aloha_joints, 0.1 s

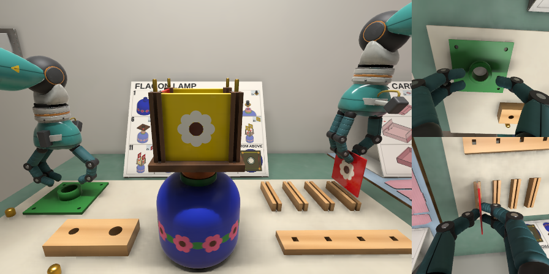R joints 94 61 -85 67 101 -76 -65, 597 -310 121, 1 5 -100, 0 100 5, 0, tips 0 -8 145, 12 7 146, -12 8 146. L joints 81 53 -68 61 -95 80 -65, 599 313 49, 0 0 -100, 0 -100 0, 48, tips 0 34 130, 12 -32 131, -12 -32 131. Torso joints 454. Base. Head 0 17. Camera 199 0 283, 96 0 -30, 0 -100 0
[1.406, 0.924, -1.191, 1.059, -1.661, 1.389, -1.140, 0.38, 0.000, 0.034, 0.130, 0.012, -0.032, 0.131, -0.012, -0.032, 0.131, 1.648, 1.058, -1.480, 1.165, 1.768, -1.332, -1.136, 0.00, 0.000, -0.008, 0.145, 0.012, 0.007, 0.146, -0.012, 0.008, 0.146, 0.454, 0.000, 0.000, 0.000, 0.000, 0.300]

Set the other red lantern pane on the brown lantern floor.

[1.406, 0.925, -1.190, 1.061, -1.661, 1.389, -1.140, 0.38, 0.000, 0.034, 0.130, 0.012, -0.032, 0.131, -0.012, -0.032, 0.131, 1.715, 1.088, -1.455, 1.258, 1.774, -1.403, -1.051, 0.00, 0.000, 0.002, 0.140, 0.012, 0.000, 0.143, -0.012, 0.001, 0.143, 0.454, 0.000, 0.000, 0.000, 0.000, 0.300]
